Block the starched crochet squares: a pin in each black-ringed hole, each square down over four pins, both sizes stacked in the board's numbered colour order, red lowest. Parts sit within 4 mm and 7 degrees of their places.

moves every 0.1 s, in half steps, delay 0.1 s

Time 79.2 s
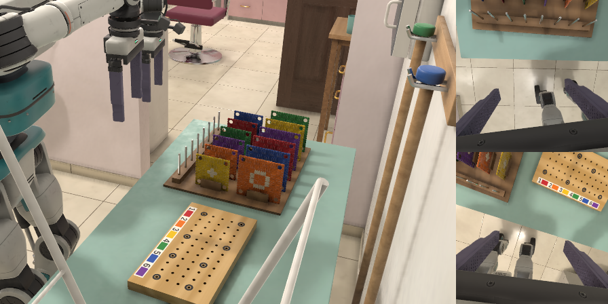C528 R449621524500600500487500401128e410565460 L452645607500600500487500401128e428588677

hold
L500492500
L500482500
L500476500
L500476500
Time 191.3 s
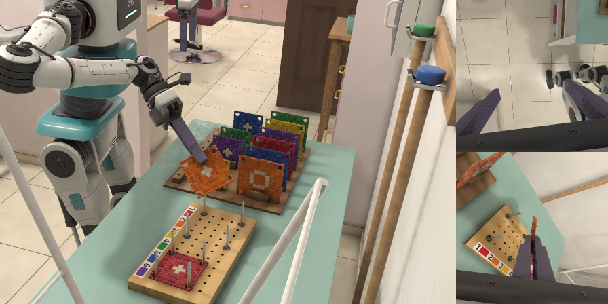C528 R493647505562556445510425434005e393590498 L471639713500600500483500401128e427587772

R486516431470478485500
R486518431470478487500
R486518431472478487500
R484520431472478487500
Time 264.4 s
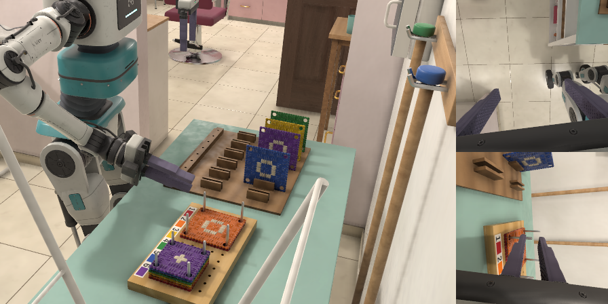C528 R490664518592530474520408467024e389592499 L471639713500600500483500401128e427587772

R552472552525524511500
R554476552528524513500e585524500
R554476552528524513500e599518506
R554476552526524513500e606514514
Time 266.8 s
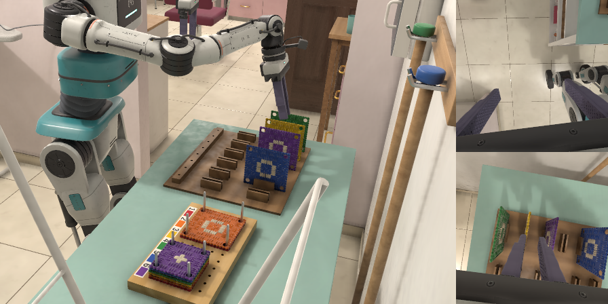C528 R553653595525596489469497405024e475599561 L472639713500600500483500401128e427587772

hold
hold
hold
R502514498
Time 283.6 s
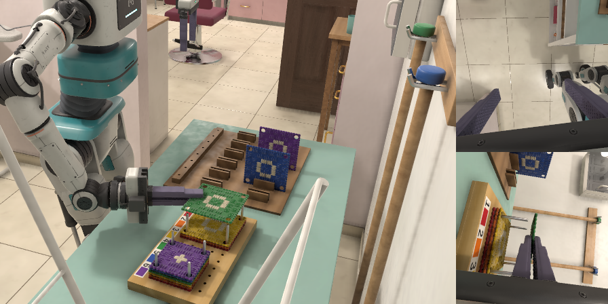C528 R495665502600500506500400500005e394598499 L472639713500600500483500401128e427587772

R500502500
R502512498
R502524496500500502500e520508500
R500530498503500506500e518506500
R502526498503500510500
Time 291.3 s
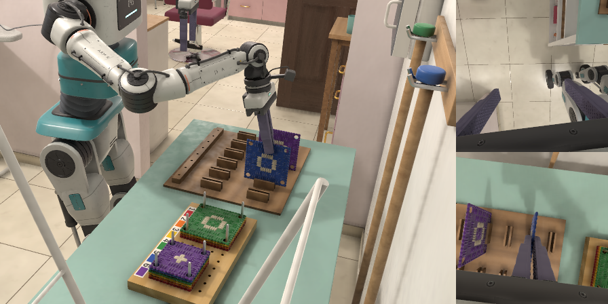C528 R538657552525596491467500406005e455610526 L472639713500600500483500401128e427587772

R490454487489492495500
R485464478483488492500e485480476
R480472470477484491500
R478474464475480489500
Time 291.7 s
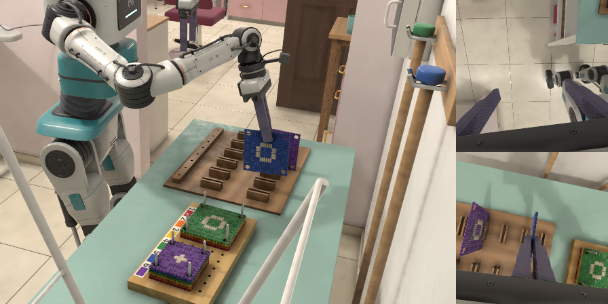C528 R536649548530594484473492404005e453607523 L471639713500600500483500401128e427587772

R473476463473480489500
R471476463473480489500
R473478463472480487500
R473482461472478487500
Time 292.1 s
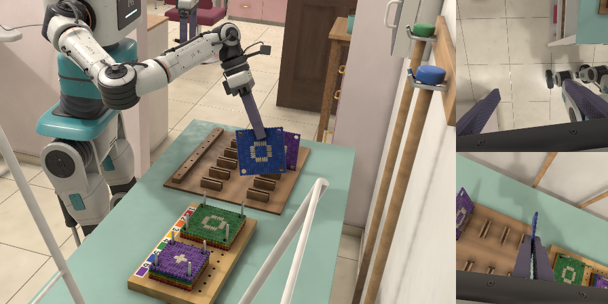C528 R530644540542586471486474404005e446604516 L472639713500600500483500401128e427587772

R471484461473478489500
R469488463475480489500
R471492463475480489500
R473494463473480489500
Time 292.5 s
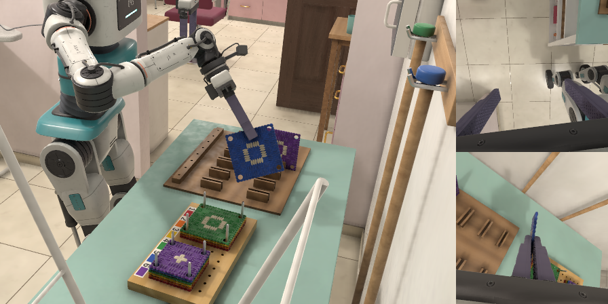C528 R523641531556573461499453412005e430603506 L472639713500600500483500401128e427587772

R471498463472480487500
R472502465472480487500
R474506467472480487500
R474508467472480487500
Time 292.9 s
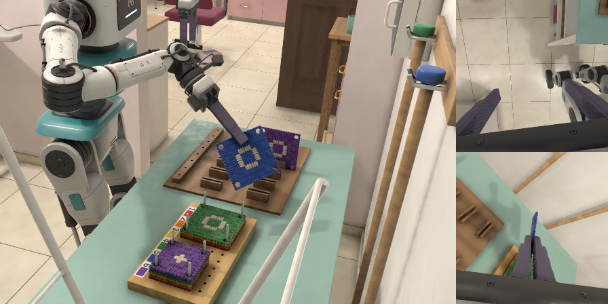C528 R518641524567560457506438422005e419602502 L471639713500600500483500401128e427587772

R474510467473478489500
R474512469475478489500
R472516469474480487500
R472520469472480487500
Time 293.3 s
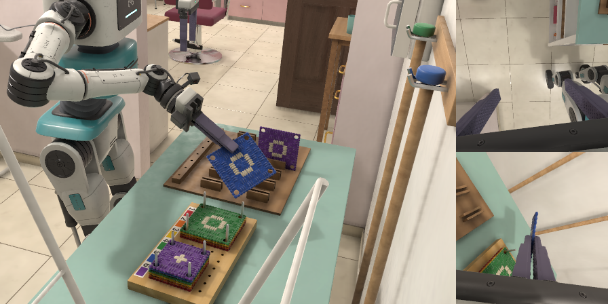C528 R512643517579545458511422438005e403598499 L471639713500600500483500401128e427587772

R474522471472480487500
R474524471472480487500
R472528471472478487500
R473530473472478487500
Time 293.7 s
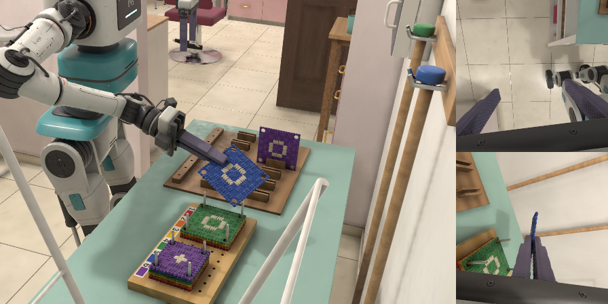C528 R505649510590526465511409460005e391592499 L471639713500600500483500401128e427587772

R475532475472480487500
R477534475472480487500
R477538477472478487500
R476538481472478487500
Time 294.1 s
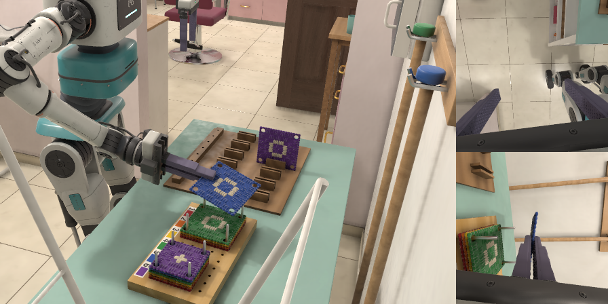C528 R500656505596513474507403478005e389592499 L472639713500600500483500401128e427587772

R478536484475480489500
R482532486479484490500
R486526488483488494500
R491518493487492495500
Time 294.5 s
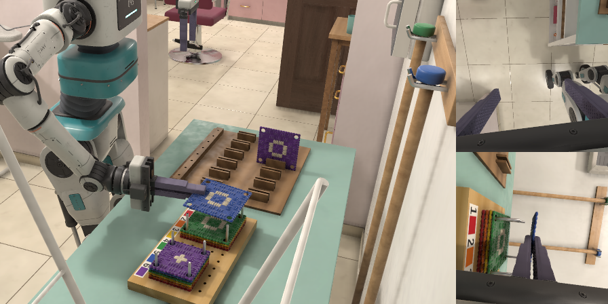C528 R496664501599502486501400496005e392597499 L471639713500600500483500401128e427587772

R496508496
hold
R500500500
hold
R500502500
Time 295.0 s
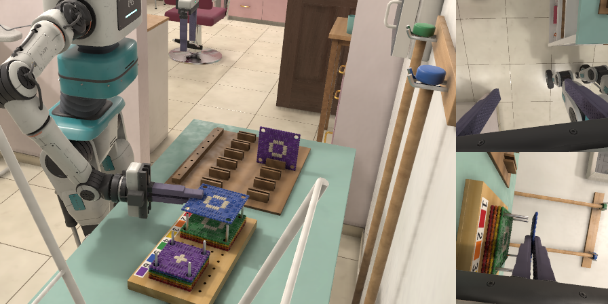C528 R495665500599500488500400500005e393600499 L471639713500600500483500401128e427587772

R502512500
R502524500500500502500
R502530500503500506500
R500528500503500510500
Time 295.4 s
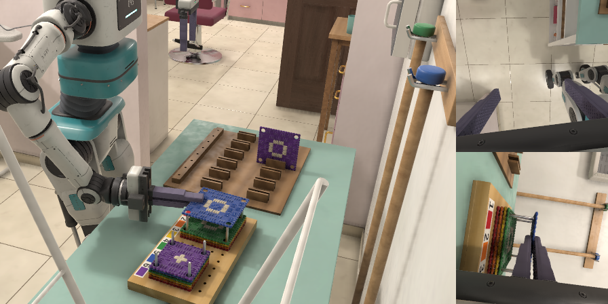C528 R495669501599501489501400500005e394602500 L472639713500600500483500401128e427587772

R500520498506500513500
R500514500506500513500
R502510500506500513500
R500508500503500512510
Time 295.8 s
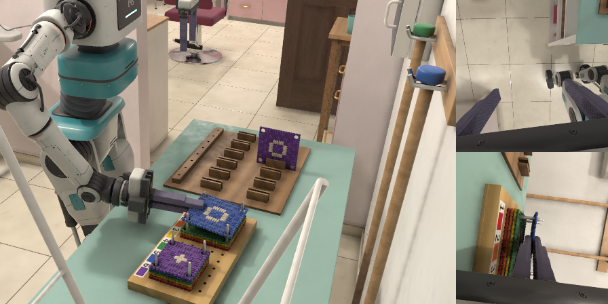C528 R495674500599512489511401495005e393600499 L471639713500600500483500401128e427587772

R500504500503500506509
hold
hold
hold
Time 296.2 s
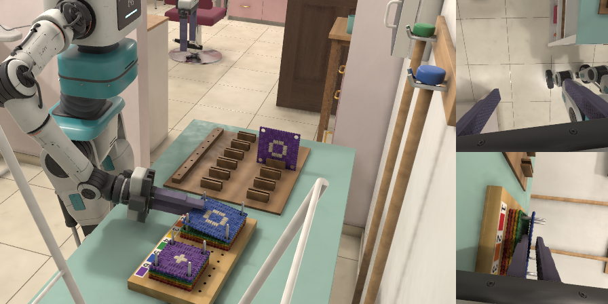C528 R495674500598515489514401494014e392599499 L471639713500600500483500401128e427587772

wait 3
R479500509
R458498517
R448494520500500502500
R454490524502502502500
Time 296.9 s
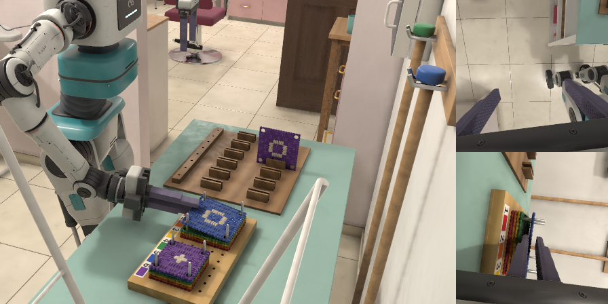C528 R491674502598515489514401494014e391598499 L472639713500600500483500401128e427587772

R473482531508510503500
R495474539517516506510
R509468545521520508500
R518466548525524509500
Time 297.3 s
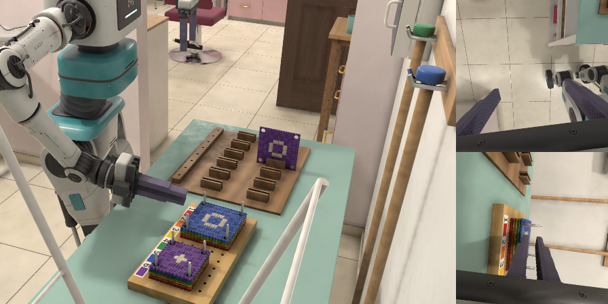C528 R485669510596520482517403484014e387592499 L471639713500600500483500401128e427587772

R526466547525524511500
R534470546525524511500
R542478547527524511500
R546482547528522513500
